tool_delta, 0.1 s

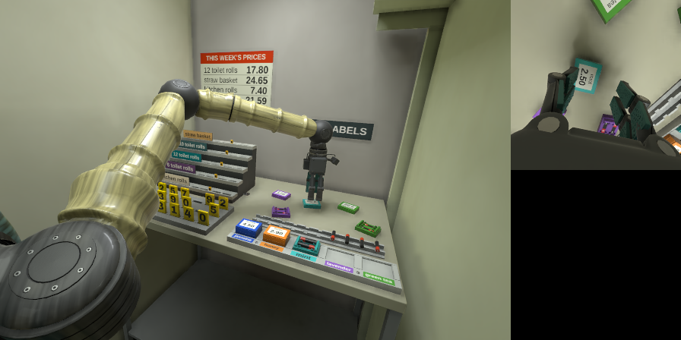R 238 343 826, 1 100 -1, -11 -1 -99, 66. Camera 1249, 1 30 95, 100 -4 0

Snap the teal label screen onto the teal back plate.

R502483512501499498500
